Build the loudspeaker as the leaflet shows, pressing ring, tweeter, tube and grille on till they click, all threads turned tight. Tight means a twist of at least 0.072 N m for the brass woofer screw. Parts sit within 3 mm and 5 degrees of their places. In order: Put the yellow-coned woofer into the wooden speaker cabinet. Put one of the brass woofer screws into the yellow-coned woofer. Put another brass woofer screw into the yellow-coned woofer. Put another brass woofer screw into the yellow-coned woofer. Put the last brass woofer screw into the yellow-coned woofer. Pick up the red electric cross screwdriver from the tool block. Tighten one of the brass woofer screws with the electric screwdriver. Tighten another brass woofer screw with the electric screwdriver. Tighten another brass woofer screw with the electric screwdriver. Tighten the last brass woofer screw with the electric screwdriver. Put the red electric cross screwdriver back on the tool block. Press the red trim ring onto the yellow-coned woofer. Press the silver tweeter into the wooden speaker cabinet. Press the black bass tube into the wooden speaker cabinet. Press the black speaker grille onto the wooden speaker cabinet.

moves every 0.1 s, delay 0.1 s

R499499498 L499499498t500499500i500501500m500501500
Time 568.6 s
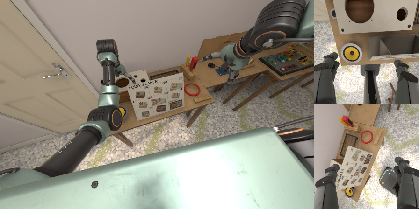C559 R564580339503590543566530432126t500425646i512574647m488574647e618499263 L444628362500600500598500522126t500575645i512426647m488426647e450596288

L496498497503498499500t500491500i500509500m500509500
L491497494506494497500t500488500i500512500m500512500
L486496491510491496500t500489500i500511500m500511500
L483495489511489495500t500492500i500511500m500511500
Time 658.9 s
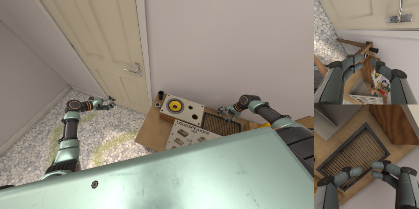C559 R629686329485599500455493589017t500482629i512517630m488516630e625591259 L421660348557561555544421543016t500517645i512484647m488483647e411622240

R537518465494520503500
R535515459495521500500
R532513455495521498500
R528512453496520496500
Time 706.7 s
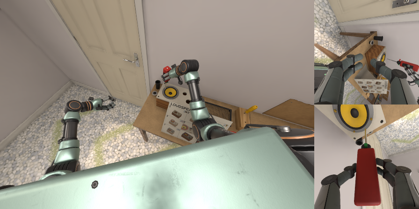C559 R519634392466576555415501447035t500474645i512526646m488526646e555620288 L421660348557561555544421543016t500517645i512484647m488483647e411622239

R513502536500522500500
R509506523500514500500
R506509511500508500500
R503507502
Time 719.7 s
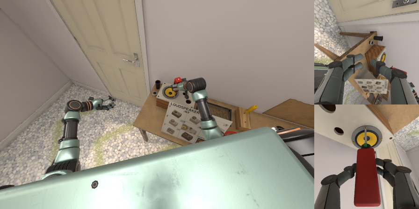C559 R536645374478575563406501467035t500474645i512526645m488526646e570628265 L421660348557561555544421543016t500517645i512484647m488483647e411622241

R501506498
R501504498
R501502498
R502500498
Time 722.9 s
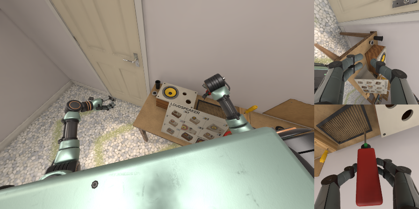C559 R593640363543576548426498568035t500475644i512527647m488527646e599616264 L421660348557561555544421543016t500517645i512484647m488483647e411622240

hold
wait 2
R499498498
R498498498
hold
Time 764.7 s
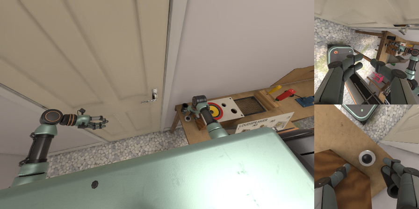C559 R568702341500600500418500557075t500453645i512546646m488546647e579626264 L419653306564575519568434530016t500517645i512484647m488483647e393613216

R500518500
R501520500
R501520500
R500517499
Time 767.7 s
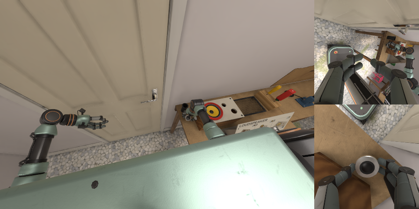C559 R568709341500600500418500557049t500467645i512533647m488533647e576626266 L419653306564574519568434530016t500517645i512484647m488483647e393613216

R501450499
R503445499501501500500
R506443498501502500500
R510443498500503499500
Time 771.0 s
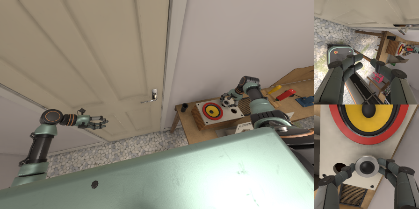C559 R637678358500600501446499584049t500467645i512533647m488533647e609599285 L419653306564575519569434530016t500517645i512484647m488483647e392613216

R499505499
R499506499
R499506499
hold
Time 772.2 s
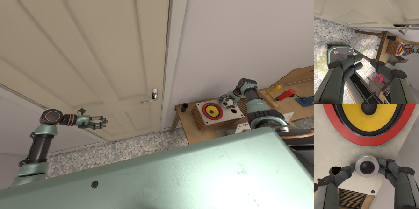C559 R637681358500600501446499584051t500466646i512534647m488533647e608600287 L419653306564575519569434530016t500517645i512484647m488483647e392613216

Rt500496500i500504500m500504500
Rt500495500i500505500m500505500
hold
Rt500498500i500504500m500504500
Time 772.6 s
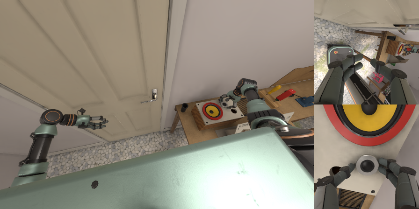C559 R637681358500600501446499584059t500462645i512538647m488537647e608600287 L419653306564575519569434530016t500517645i512484647m488483647e392613216

R500497499m500503499
R500494499
R500491499i500499500m500499500
R500489499499500500500
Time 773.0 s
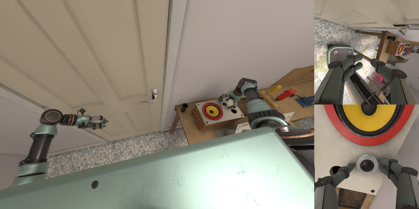C559 R637680358500600501446499584063t500460645i512540647m488540646e608599286 L419653306564575519569434530016t500517645i512484647m488483647e392613216

R499490500
hold
hold
R500499499
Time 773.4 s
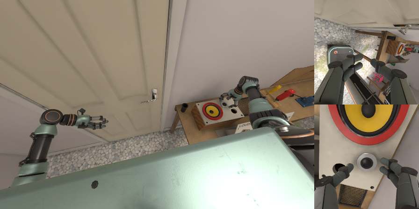C559 R637677358500600500446500584062t500460645i512539647m488539647e609599286 L419653306564575519569434530016t500517645i512484647m488483647e392613216

hold
Rt500508500i500492500m500492500
Rt500512500i500488500m500488500
Rt500512500i500488500m500488500
Rt500504500i500496500m500496500
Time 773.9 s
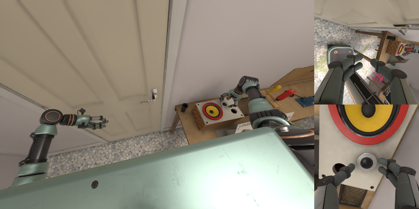C559 R637677358500600500446500584042t500470646i512530647m488529647e609599286 L419653306564575519569434530016t500517645i512484647m488483647e392613216

Rt500510497i500492498m500492498
Rt500504500i500496500m500496500
Rt500510497i500492498m500492498
Rt500521492i500482495m500483495
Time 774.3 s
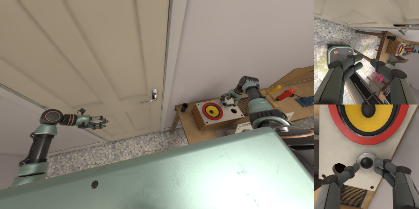C559 R637677358500600500446500584031t500477645i512524646m488524646e609599286 L419653306564575519569434530016t500517645i512484647m488483647e392613216

Rt500503499i500497499m500497499
Rt500493503i500503502m500504502
hold
Ri500505502m500505502
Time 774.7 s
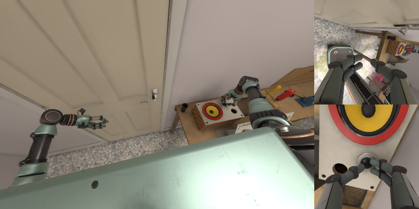C559 R637677358500600500446500584025t500479644i512520646m488521646e609599286 L419653306564575519569434530016t500517645i512484647m488483647e392613216

R500501498
R500504498
R500507498
R499507499
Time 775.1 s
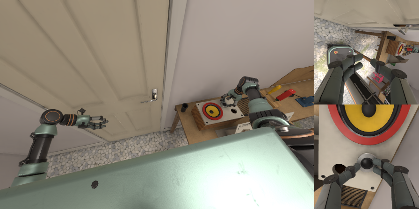C559 R637679358500600500446500584029t500477645i512522647m488522647e608599287 L419653306564575519569434530016t500517645i512484647m488483647e392613216

R500508498
R500511498
R500515498m500502501
R500518497i500502501
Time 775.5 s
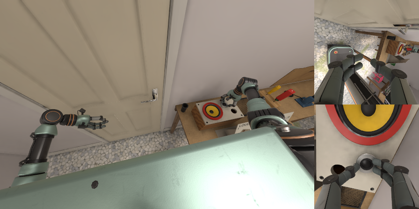C559 R638679360501600501446499584029t500475645i512521646m488521646e608599290 L419654307564574519568433530016t500517645i512484647m488483647e394613218

R500521497i500502501m500501501
R501523497t500506499i500498500m500498500
R501524497
hold
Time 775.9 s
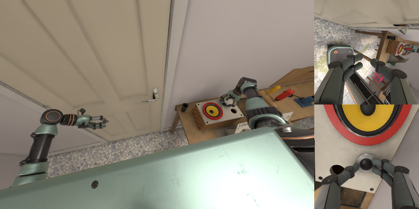C559 R639680361501600501446499584029t500474645i512521645m488521645e608599293 L419654307564574519568433530016t500517645i512484647m488483647e395614219

hold
R501524496
hold
hold
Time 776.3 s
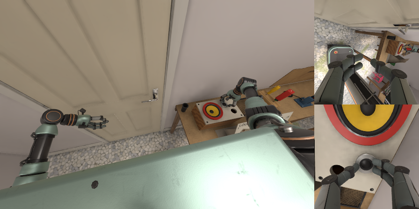C559 R639680361501600501446499584029t500474645i512521644m488521645e608599293 L420654307564574519568433530016t500517645i512484647m488483647e395614219

R501517497t500506499
R501509497t500504499i500500501m500500501
R501499497t500501500i500503501m500503501
R501489497t500499501i500505502m500505502
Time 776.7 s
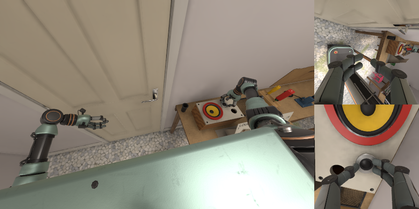C559 R637679359500600500446500584029t500475645i512521645m488521645e608599288 L419653306564574519568434530016t500517645i512484647m488483647e393613217

R500481497t500497501i500505502m500505502
R499478496i500503501
R498485496t500499500
Rm500501500
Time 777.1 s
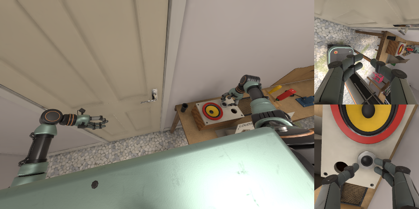C559 R637673358500600500446500584036t500473646i512526647m488526647e611598284 L418653306564575519569434530016t500517645i512484647m488483647e392613216

hold
hold
hold
R500499499
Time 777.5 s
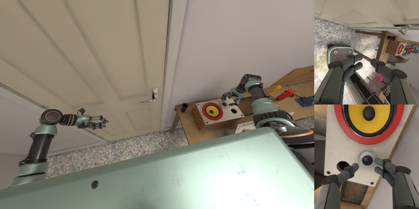C559 R637673358500600500446500584036t500473646i512526647m488526647e611597284 L418653306564575519569434530016t500517645i512484647m488483647e392613216

Rt500497501i500503501m500502501
Rt500486504i500514503m500514503
Rt500471504i500528503m500531503
Rt500460500i500541500m500539500
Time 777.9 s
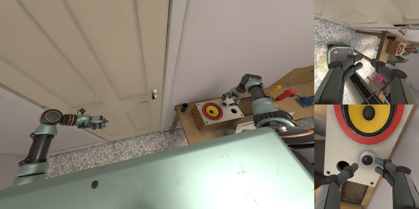C559 R637673358500600500446500584051t500465648i512533649m488534649e611597284 L419653306564575519569434530016t500517645i512484647m488483647e392613216

Rt500464496i500532498m500535496
Ri500523496m500521496
Ri500510497
hold
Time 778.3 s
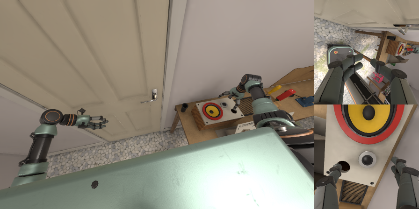C559 R637673358500600500446500584126t500426646i512571648m488572647e611597284 L418653306564575519569434530016t500517645i512484647m488483647e392613216

hold
R492495501502508500500t500509500i500492500m500492500
R484490504505518500500t500513500i500488500m500488500
R476486506508526501500t500512500i500489500
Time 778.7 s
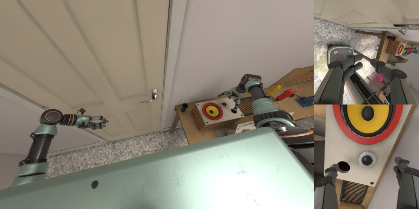C559 R634672359500600502453498588123t500429646i512569647m488569647e613598281 L418653306564575519569434530016t500517645i512484647m488483647e392613216

R470484508510531502500t500509499i500490499m500490499
R465484508510535503500t500507500i500489500m500490500
R464486508511537504500t500506500i500489500m500489500
R463489508512538506500t500506500i500489500m500489500
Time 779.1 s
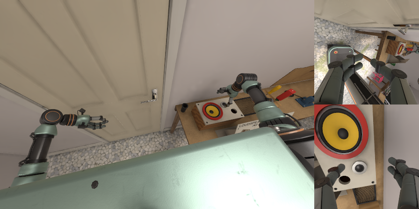C559 R620665363502598518505482598094t500442646i512553647m488554647e616598274 L419653306564575519569434530016t500517645i512484647m488483647e392613216

R462492507512538508500t500506500i500496500m500496500
R459496506512540510500t500507500i500496500m500496500
R459500504512540511500t500501500i500499500m500499500
R458505502512540512500t500507501i500490500m500490500
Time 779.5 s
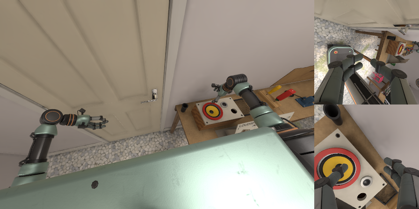C559 R605663366504595531552472581082t500449646i512548647m488548647e613603269 L419653306564575519569434530016t500517645i512484647m488483647e392613216

R456509500512541513500t500501500i500499500m500498500
R456511499512540513500t500503500i500498500m500498500
R456511499512540513500t500501499i500503500m500503500
R455511498513540513500
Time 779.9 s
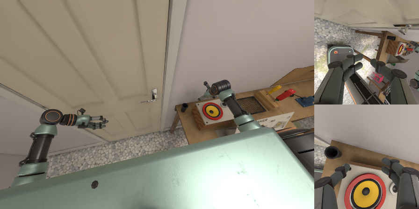C559 R585668367510589545594477525076t500452646i512544647m488544647e599617264 L419653306564575519569434530016t500517645i512484647m488483647e392613216

R455512497513540513500
R455516496514539513500
R458522497514537512500
R472534497509524508500
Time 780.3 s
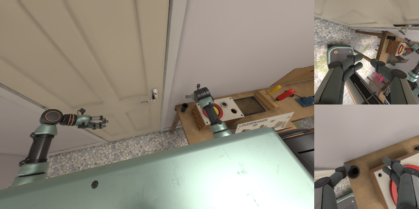C559 R569673366520583552596493474076t500453645i512546647m488546647e572628258 L419653306564575519569434530016t500517645i512484647m488483647e393613216

R488542498504511503500
R499538499
R502526500
R502513499
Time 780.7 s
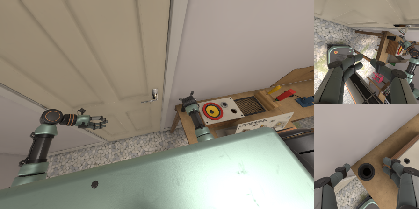C559 R564689366525581553591499458076t500453645i512546647m488546647e565629258 L419653306564574519568434530016t500517645i512484647m488483647e393613216

hold
hold
hold
hold
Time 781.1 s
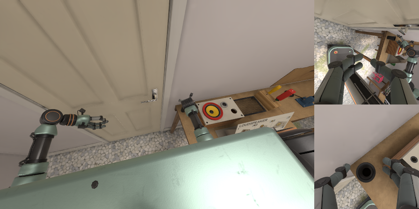C559 R563691366525581553591500458076t500453645i512546647m488546647e565629258 L419653306564574519568434530016t500517645i512484647m488483647e393613216

hold
hold
hold
R501500500
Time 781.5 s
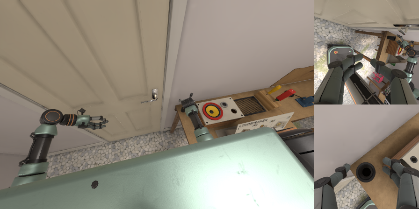C559 R563691366525581553591500459076t500453645i512546647m488546647e565629258 L419653306564575519568434530016t500517645i512484647m488483647e393613216

hold
hold
R501499499
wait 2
R499506498501500501500
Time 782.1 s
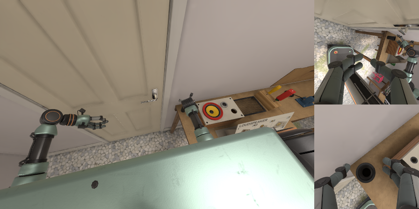C559 R564691366525581553591500459076t500453645i512546647m488546647e565629258 L419653306564574519568434530016t500517645i512484647m488483647e393613216

R497514498
R497521498
R498522499
R499521499500499500500
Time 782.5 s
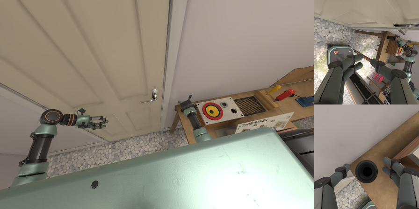C559 R563699366524581554591501458076t500453645i512546647m488546647e563629259 L419653306564574519568434530016t500517645i512484647m488483647e393613216

R500518499
R500515499
R500511499
hold
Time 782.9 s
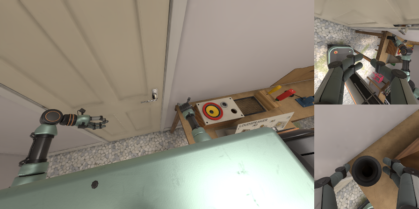C559 R562706366524581554591500459076t500453645i512546647m488546647e562629262 L419653306564574519568434530016t500517645i512484647m488483647e393613216

R501501499
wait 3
Rt500505497i500495496m500496497
hold
Rt500506495i500494494m500495495
Rt500505493i500496493m500495493
